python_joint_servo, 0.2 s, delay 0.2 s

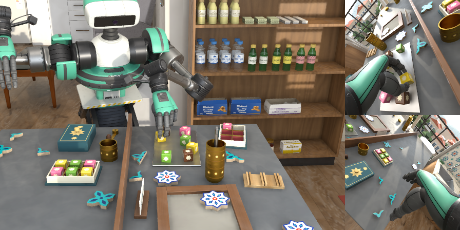R joints 139 90 -82 113 -88 94 -157, 445 -396 229, 0 0 -100, 100 0 0, 96, tips 15 -12 123, 21 106 124, 4 106 125, -13 107 122, -28 104 102. L joints 77 23 -50 100 34 -96 49, 607 48 40, 1 0 -100, -100 5 -1, 26, tips 15 -27 124, 24 -68 126, 6 -68 125, -10 -40 60, -21 -40 54. Torso joints 143. Base. Camera 1724 -333 602, -86 33 -39, 35 93 0
right.servo_j([2.422, 1.574, -1.433, 1.980, -1.539, 1.643, -2.734])
right.gripper.move(0.096)
right.move_thumb(0.015, -0.012, 0.123)
right.move_index(0.021, 0.106, 0.124)
right.move_middle(0.004, 0.106, 0.125)
right.move_ring(-0.013, 0.107, 0.122)
right.move_little(-0.028, 0.104, 0.102)
left.servo_j([1.341, 0.394, -0.875, 1.744, 0.597, -1.684, 0.847])
left.gripper.move(0.026)
left.move_thumb(0.015, -0.027, 0.124)
left.move_index(0.024, -0.068, 0.126)
left.move_middle(0.006, -0.068, 0.125)
left.move_ring(-0.010, -0.040, 0.060)
left.move_little(-0.021, -0.040, 0.054)
torso.move(0.143)
base.move(0.000, 0.000, 0.000)

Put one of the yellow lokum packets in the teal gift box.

right.servo_j([2.422, 1.573, -1.433, 1.981, -1.539, 1.644, -2.733])
left.servo_j([1.410, 0.400, -0.814, 1.716, 0.667, -1.724, 0.767])
left.gripper.move(0.011)
left.move_thumb(0.016, -0.036, 0.122)
left.move_index(0.023, -0.063, 0.125)
left.move_middle(0.006, -0.064, 0.124)
left.move_ring(-0.010, -0.041, 0.058)
left.move_little(-0.021, -0.041, 0.052)
